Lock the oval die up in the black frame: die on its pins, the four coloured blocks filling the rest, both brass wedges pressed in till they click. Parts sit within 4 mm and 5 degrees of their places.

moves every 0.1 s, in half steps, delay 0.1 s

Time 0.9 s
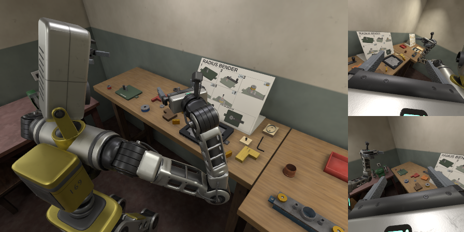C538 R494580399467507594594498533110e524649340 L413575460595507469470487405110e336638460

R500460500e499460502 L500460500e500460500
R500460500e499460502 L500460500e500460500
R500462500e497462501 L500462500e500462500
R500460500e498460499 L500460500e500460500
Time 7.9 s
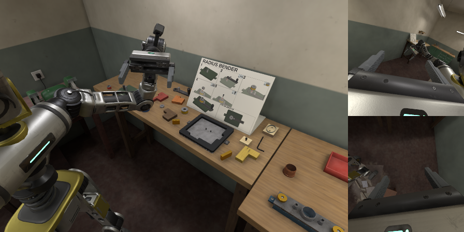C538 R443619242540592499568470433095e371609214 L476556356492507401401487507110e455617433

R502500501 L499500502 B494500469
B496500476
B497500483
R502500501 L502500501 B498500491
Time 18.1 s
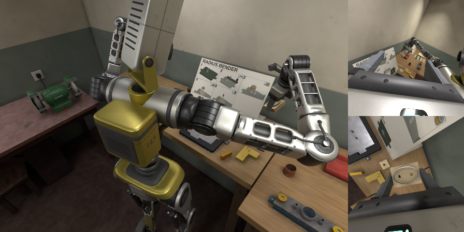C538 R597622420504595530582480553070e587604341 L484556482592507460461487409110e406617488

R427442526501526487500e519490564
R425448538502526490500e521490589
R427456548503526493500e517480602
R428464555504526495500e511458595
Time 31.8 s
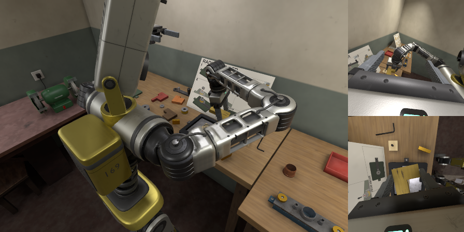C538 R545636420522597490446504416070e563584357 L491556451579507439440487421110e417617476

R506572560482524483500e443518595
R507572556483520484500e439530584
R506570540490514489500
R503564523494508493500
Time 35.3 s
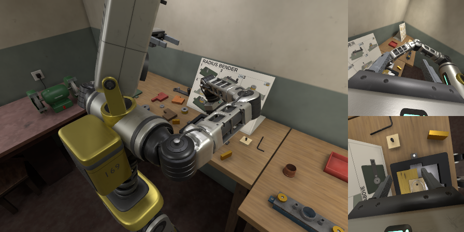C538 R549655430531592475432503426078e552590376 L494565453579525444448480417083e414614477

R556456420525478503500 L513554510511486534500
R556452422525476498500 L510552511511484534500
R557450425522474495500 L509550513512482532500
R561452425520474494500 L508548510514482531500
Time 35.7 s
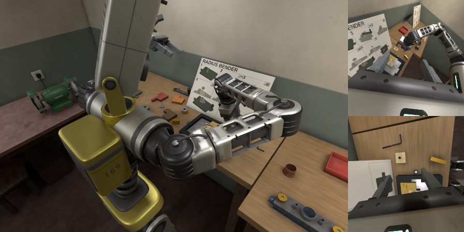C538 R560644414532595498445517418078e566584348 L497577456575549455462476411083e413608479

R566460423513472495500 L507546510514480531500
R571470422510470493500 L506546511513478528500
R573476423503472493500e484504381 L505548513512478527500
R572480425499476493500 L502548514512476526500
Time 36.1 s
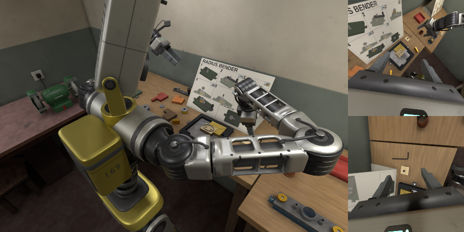C538 R574635398535592516465529411078e568584318 L498587459567569472482479404083e414604480

R556484440497482497500 L501546516512474526500
R540490457499488497500 L500548520512474523500
R523494480499494497500 L500550524511472520500
R507498494498498499500 L496552527511470520500
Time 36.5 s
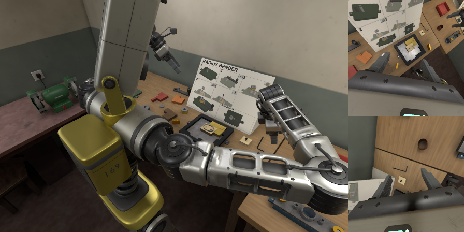C538 R586632385535591521479530407078e564585301 L499597462557582490503486401083e415601480

L497552531510468518500
L497554536507466514500
L495558540506464511500
R500500500 L494560546505464509500
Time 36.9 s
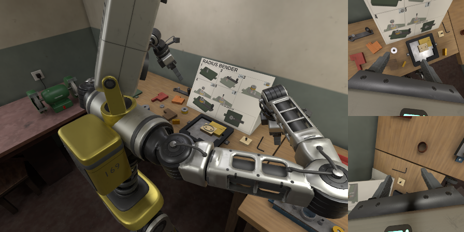C538 R587632384535591521480529407078e563585300 L498609469546589508528495404083e416601480

L495560550504464506500
L493562554502462505500
L494564557501462503500
L495568559502462501500
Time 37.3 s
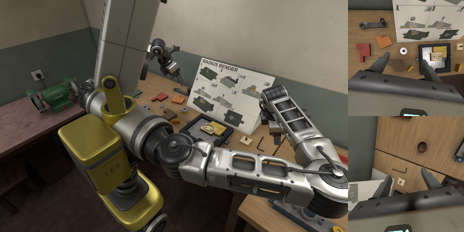C538 R587632384535591521480529407078e563585301 L497622479536591522554499416083e414605479

L493570563502462501500
L493572567500462500500
L494576570500462500500
L494578570500464500500
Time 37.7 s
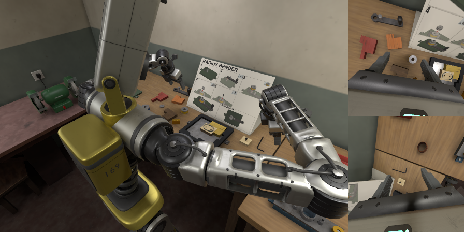C538 R587632384535591521480529407078e563585301 L496637493528591531575500434083e412611478

L493580563500468500500
L494576552500474500500
L497564531502484501500
L499548513
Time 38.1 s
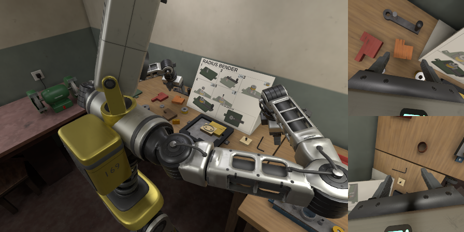C538 R587632384535591521480529407078e563585301 L494654507519591537589500454083e413616476

L499526502
L500508500501500498500
hold
hold
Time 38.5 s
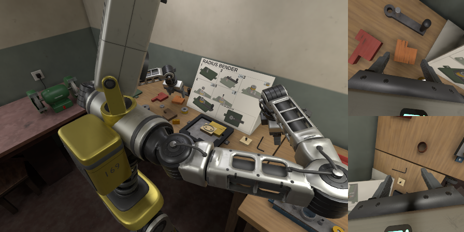C538 R587632384535591521480529407078e563585301 L494661508518591538590500457083e413619475

hold
L501518498
L499534497
L499538497
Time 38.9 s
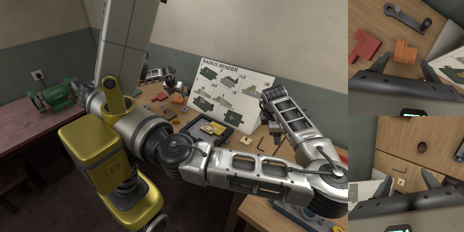C538 R587632384535591521480529407078e563585301 L494663508518591538590500457083e413619475

L500530500
L500526500
L500520500
L500512500
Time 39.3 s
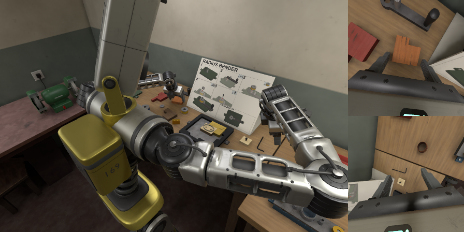C538 R587632384535591521480529407078e563585301 L494670508518591538590500457083e413622474

hold
hold
hold
L500500500500500500474
hold
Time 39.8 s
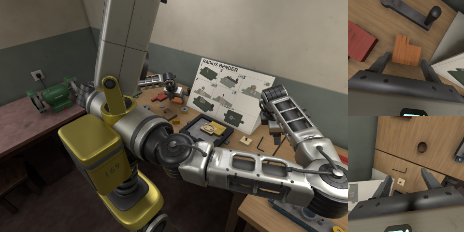C538 R587632384535591521480529407078e563585301 L494671508518591538590500457083e413622474

hold
hold
L500482500
L500452500
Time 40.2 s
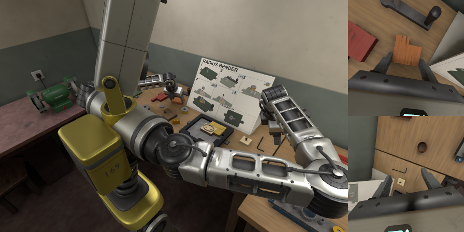C538 R587632384535591521480529407078e563585301 L494671508518591538590500457070e413622474

L500420496500502500500
L502402486500506500500
L505408465499516502500
L505430441499528502500
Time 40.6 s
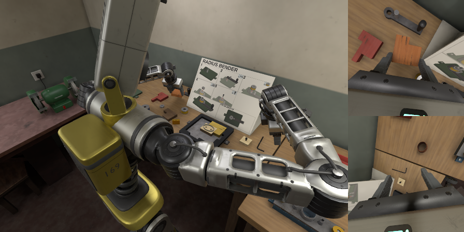C538 R587632384535591521480529407078e563585301 L494653506520590538589500453070e413617476

L507452428501536503500
L509462427501538503500
L513466433502538505500
L514470440504538506500
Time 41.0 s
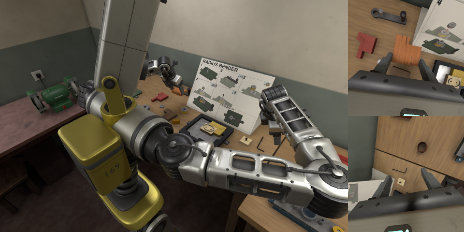C538 R587632384535591521480529407078e563585301 L496643491527591532573502432070e412613477

L515476448504538506500
L516480457503538508500
L517486464504538511500
L520490472506538511500
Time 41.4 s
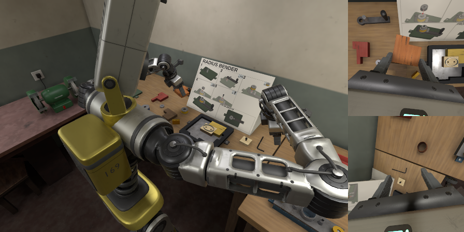C538 R587632384535591521480529407078e563585301 L499638481530591527554507416070e415611478

L520492476504536511500
L520494481504536511500
L519498482505536509500
L519502482503538508500
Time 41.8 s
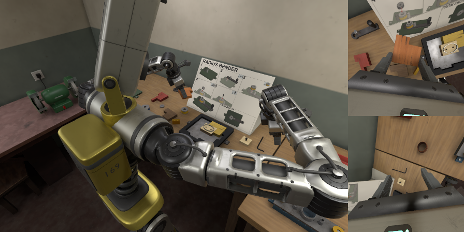C538 R587632384535591521480529407078e563585301 L503636475529593522524515404070e420609478

L519504482503538508500
L518504480501538507500
L517506477500538504500
L515508476498538504500
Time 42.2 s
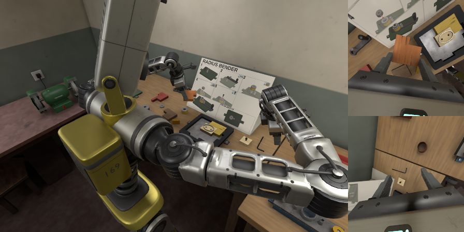C538 R587632384535591521480529407078e563585301 L507637471529595515495517402070e424609478

L517510473497538501500
L519512469494538499500
L521516468493538497500
L524518467491536496500
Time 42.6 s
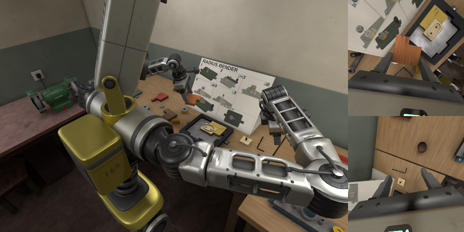C538 R587632384535591521480529407078e563585301 L511640465531595503467514406070e426609477

L527524466486536496500
L532528468485536495500
L538534474485534495500
L543540478482532496500
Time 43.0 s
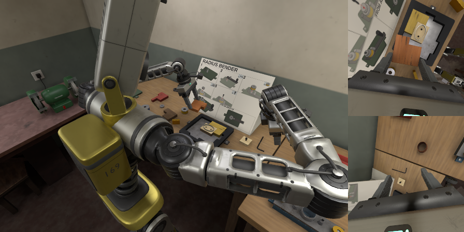C538 R587632384535591521480529407078e563585301 L517645458533593485444507418070e430613476

L538546484484526497500
L524554491490516498500
L510554498
L502550501498502499500
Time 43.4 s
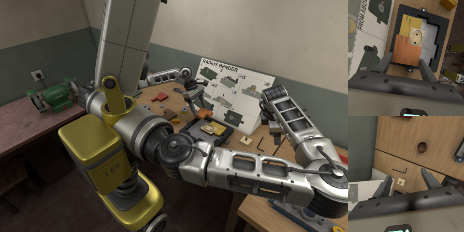C538 R587632384535591521480529407078e563585301 L524656455530591471431500428070e436618472

L500534500
L498516499500500500500
L500502500
hold
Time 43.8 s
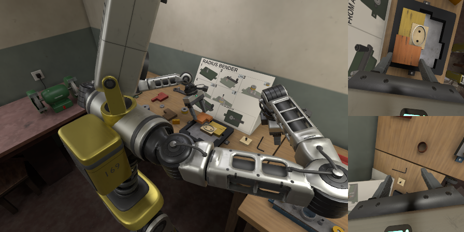C538 R587632384535591521480529407078e563585301 L524662455531590470431500428070e436621471

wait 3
L500510500500502500500
L500520500
L500524500
L500522500
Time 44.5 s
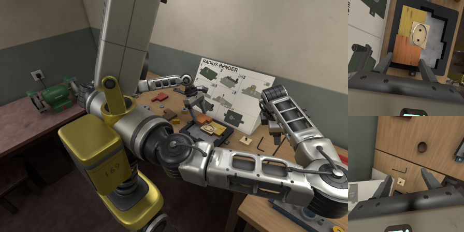C538 R587632384535591521480529407078e563585301 L524665455530591470430500428070e436622471

L500520500
L500518500
L500512500
hold
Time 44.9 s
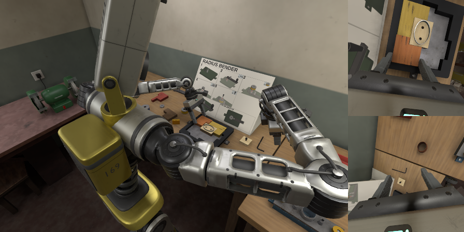C538 R587632384535591521480529407078e563585301 L524669455530591470430500428070e436624470

hold
L500500500500500500510
L500500500500500500508
hold
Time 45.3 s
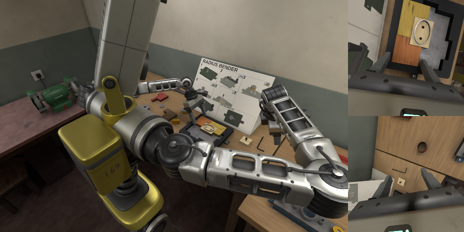C538 R587632384535591521480529407078e563585301 L524669455530591470430500428080e436624470

hold
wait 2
L500474500
L500446500502500501532
L495430502504494502500
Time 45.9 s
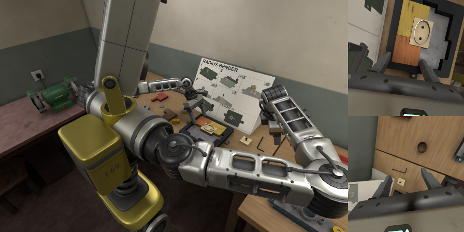C538 R587632384535591521480529407078e563585301 L524667455530591470430500428078e436623470

L489432504507486503500
L482454510514478504500
L477482512518472504500
L472496513516466503500
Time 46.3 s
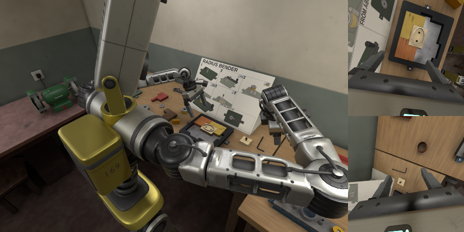C538 R587632384535591521480529407078e563585301 L522654456531593479437503422110e434617473

L469498514514464502500
L467500515511464501500
L467500515510464498500
L467500515506462496500
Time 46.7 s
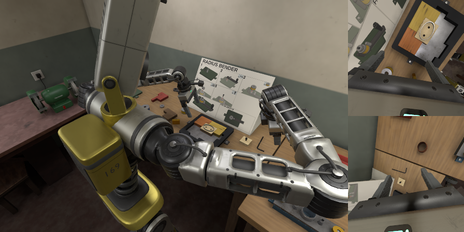C538 R587632384535591521480529407078e563585301 L516653459533594498459512409110e428616475

L466502517503462497500
L467500518502462496500
L467500518500462496500
L465500519498462495500
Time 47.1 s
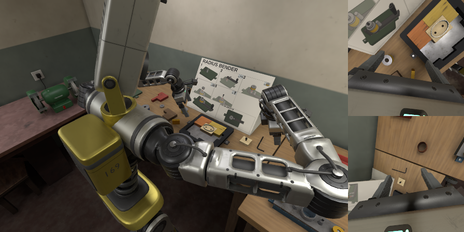C538 R587632384535591521480529407078e563585301 L508653463534593511487516402110e421617476

L463500518498462495500
L463500518496462494500
L462498520494462493500
L459500523494462493500
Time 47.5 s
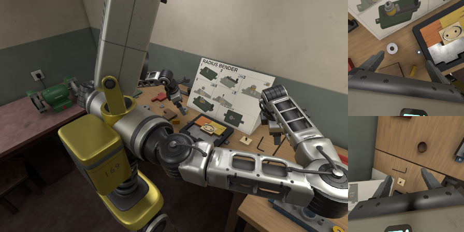C538 R587632384535591521480529407078e563585301 L501653467534592519516514402110e414618476

L458502525494464493500
L454502527493464492500
L452504528493464492500
L450512528493464492500
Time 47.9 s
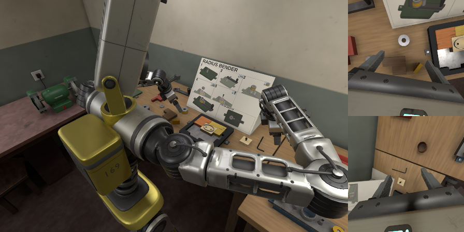C538 R587632384535591521480529407078e563585301 L491653472534591524543508410110e404617475

L453518527493468492500
L469530519494480495500
L487538509497490497500
L497528503
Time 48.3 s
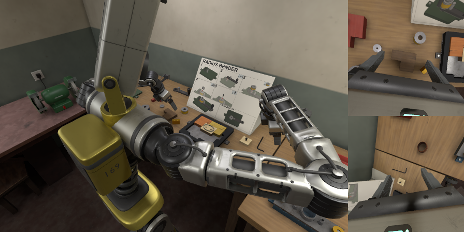C538 R587632384535591521480529407078e563585301 L482657478533591526562500421110e393616473

hold
hold
hold
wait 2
L501518498500500500493
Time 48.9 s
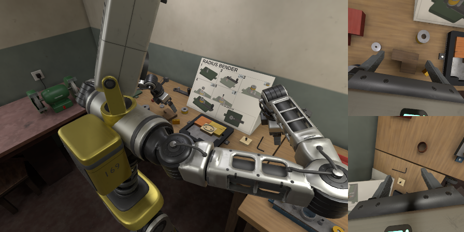C538 R587632384535591521480529407078e563585301 L482661478533591527563500422110e392617472

L499534497
L499538497
L500532500
L500526500
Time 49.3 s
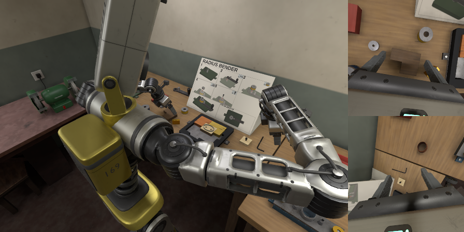C538 R587632384535591521480529407078e563585301 L482666478533591527563500422103e392619471

L500522500
hold
L500504500
hold
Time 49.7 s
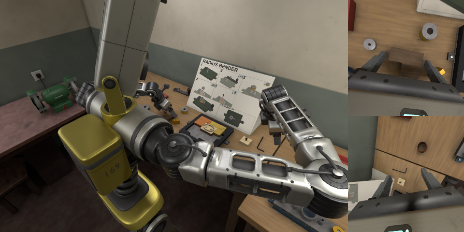C538 R587632384535591521480529407078e563585301 L481671478533591527563500422103e392620471

hold
L500500500500500500472
hold
hold
hold
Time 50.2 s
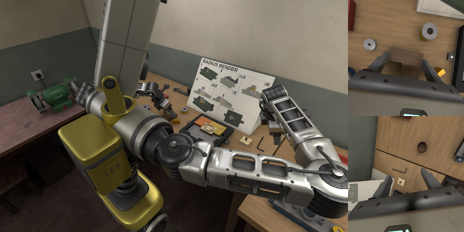C538 R587632384535591521480529407078e563585301 L482671478533591527563500422088e392621471

L500482500
L500452500
L503422499502502501500
L507406494502508501500
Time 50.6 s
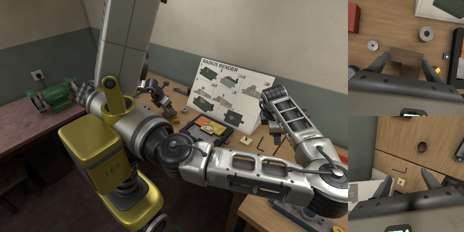C538 R587632384535591521480529407078e563585301 L482664478533591527563500422088e392619471

L517420488505516503500
L527454479509526504500
L533482476514532504500
L536492475514536504500
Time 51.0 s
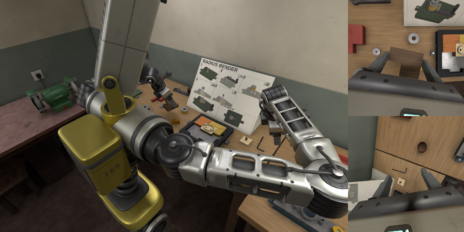C538 R587632384535591521480529407078e563585301 L486650474535590527551506414088e396616474

L534494474514536504500
L533492476514536504500
L533494476515534505500
L531494477515534505500
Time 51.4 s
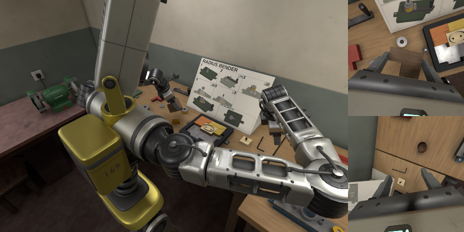C538 R587632384535591521480529407078e563585301 L493649469539588526526517405088e403617475

L529494476515534507500
L528492478515534507500
L526496477515534507500
L525496479515534507500
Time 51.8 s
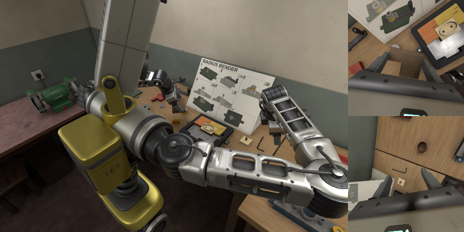C538 R587632384535591521480529407078e563585301 L499648464542587526500528404088e411617476

L523496478515534507500
L521494479516534508500
L516496479516534509500
L516496479515534511500
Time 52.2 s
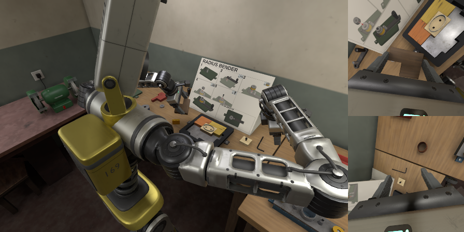C538 R587632384535591521480529407078e563585301 L504647459543587525474539411088e417616476

L515498481513534510500
L513498482513534510500
L510498483513534510500
L508498482513534510500
